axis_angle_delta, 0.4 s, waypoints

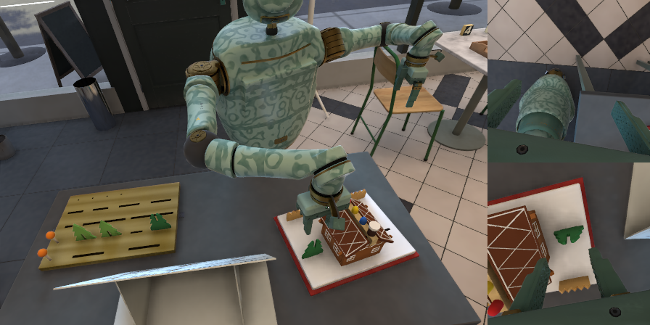R 578 -159 156, 0 0 -100, -16 -99 0, 49. L 298 433 200, 0 0 -100, 88 -48 0, 110. Base. Camera 869 -467 763, -67 28 -69, 45 89 -7

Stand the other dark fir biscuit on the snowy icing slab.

right position: -0.1 0.1 5.5; rotation: -0.19 0.98 0.05 0.2
left position: 0.0 0.0 0.0
base: 0.0 0.0 0.0
